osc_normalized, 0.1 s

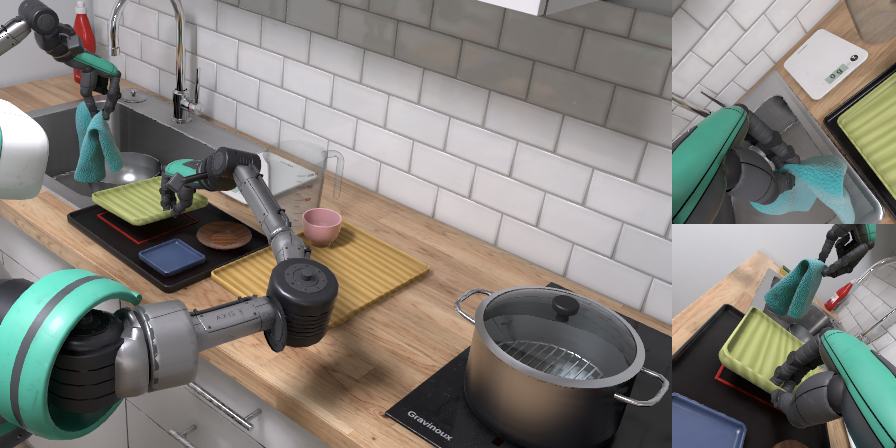R 584 29 69, 9 32 -94, 33 88 33, 0, tips 15 39 123, 23 52 125, 6 52 125, -10 43 56, -22 42 51. L 660 248 182, -1 0 -100, -93 38 1, 2, tips 9 -34 124, 23 -49 125, 5 -54 125, -10 -43 56, -22 -42 51. Base. Camera -484 -757 779, 81 34 -48, 43 -90 8

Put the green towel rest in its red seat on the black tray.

[0.000, 0.000, 0.000, 0.000, 0.000, 0.000, 1.00, 0.000, 0.000, 0.000, 0.000, 0.000, 0.000, 0.000, 0.000, 0.000, 0.000, 0.000, 0.000, 0.000, 0.000, 0.000, 0.000, 0.000, 0.000, 0.000, 0.000, 0.000, 1.00, 0.000, 0.000, 0.000, 0.000, 0.000, 0.000, 0.000, 0.000, 0.000, 0.000, 0.000, 0.000, 0.000, 0.000, 0.000, 0.000, 0.000, 0.000]
